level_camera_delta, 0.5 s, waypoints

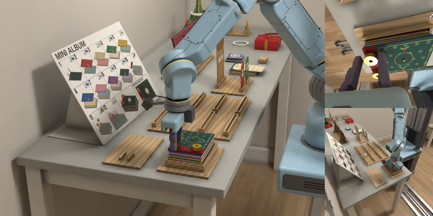R 28 614 1287, -1 100 0, 32 0 95, 33. Camera 683, -1 38 93, 100 2 0

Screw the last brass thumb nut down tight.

R500499497500498500485
